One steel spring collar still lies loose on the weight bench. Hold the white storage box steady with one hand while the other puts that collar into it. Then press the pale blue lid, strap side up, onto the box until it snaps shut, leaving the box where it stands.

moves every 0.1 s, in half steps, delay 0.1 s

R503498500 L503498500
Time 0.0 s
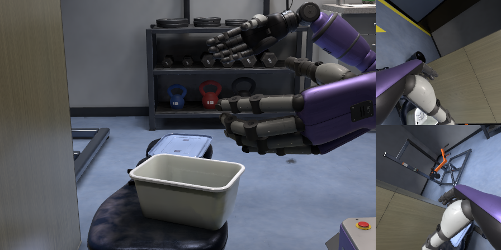C516 R539542721425512434443540572168t526482716i537682718m507683719r478684713l451681680e713588716 L536543490437498578573466559168t526518716i537318718m507317719r478316713l451319680e716592444

hold
Ri501500500m501500500r500482502l500496502
Ri503500500m502500500r501428488l503461511
Ri504500500m503500500r503397448l510407492
Rm503500500r504414407l513395443
Rr504462421l509434421
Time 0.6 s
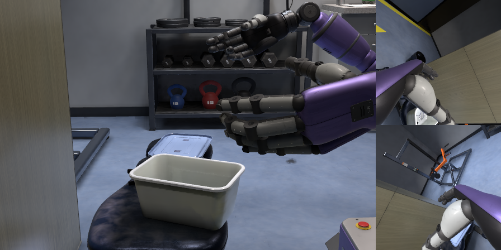C516 R539542721426512434443540572168t526482716i540682718m509683719r479608697l455633691e713588716 L536543490437498578573466559168t526518716i537318718m507317719r478316713l451319680e716592444

Rr502494459l502482439
Rl500501477
Rr500500496l502500494
Rl501500497
Rl501500497 Li502500500m501500500r500518502l500504502
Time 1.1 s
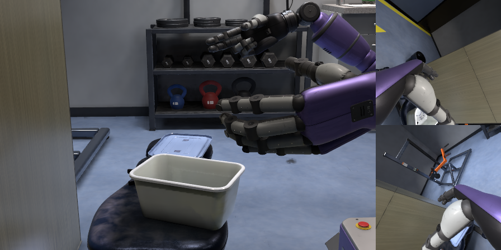C516 R539542721426512434443540572168t526481716i541682718m511683719r483570617l463566609e713588716 L536543490437498578573466559168t526518716i537318718m507317719r478316713l451319680e716592444

Rl500501498 Li503500500m502500500r501572489l503539511
Rl500501498 Li504500500m503500500r503603448l510593492
Lm503500500r504586407l513605443
Rl500501498 Lr503538420l509566421
Lr502506458l502518439
